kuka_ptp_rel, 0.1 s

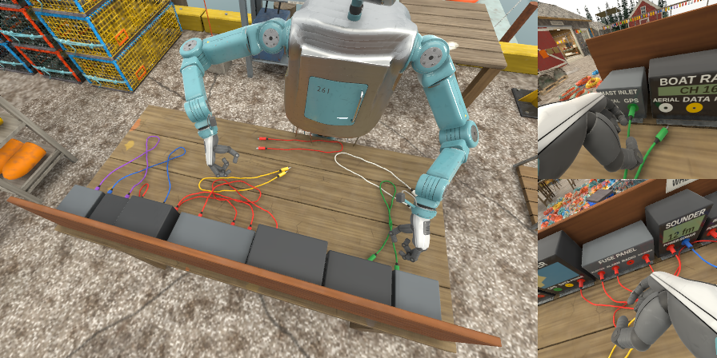R joints 26 75 -27 115 84 -53 83, 454 -283 982, -1 82 -57, 74 -38 -56, 15, tips 18 26 107, 17 68 108, 7 43 74. L joints 27 44 -28 102 25 -61 75, 561 292 884, 24 -39 -89, -85 -53 0, 14, tips 17 -26 106, 17 -67 108, 6 -43 74. Torso joints 328. Base. Camera 863 -29 1672, -49 -16 -86, -26 96 -3

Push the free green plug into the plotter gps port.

R: GRIP(15.1)
L: PTP_REL {A1 0.26, A2 -1.08, A3 -0.51, A4 -0.98, A5 -0.92, A6 0.33, A7 0.01}
L: GRIP(14.4)
